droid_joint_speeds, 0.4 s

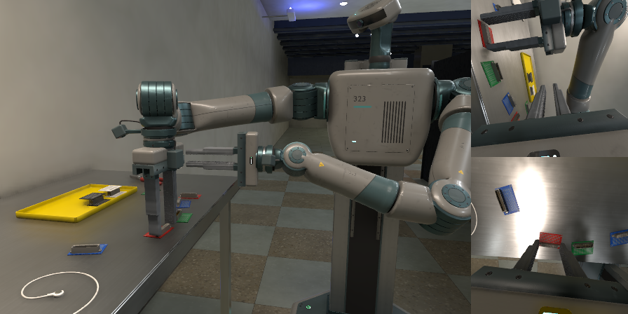R joints 75 58 -67 88 82 -101 -63, 631 -466 21, 0 0 -100, -100 0 0, 54. L joints 54 -13 -74 90 24 -22 -63, 478 -467 137, 17 -99 0, 0 0 100, 19. Torso joints 612. Camera 1214 -126 274, -94 -29 -17, -29 96 0

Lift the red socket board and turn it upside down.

[0.00, 0.00, 0.00, 0.00, 0.00, 0.00, 0.00, 0.73, 0.00, 0.00, 0.00, 0.00, 0.00, 0.00, 0.00, 0.85, 0.000]
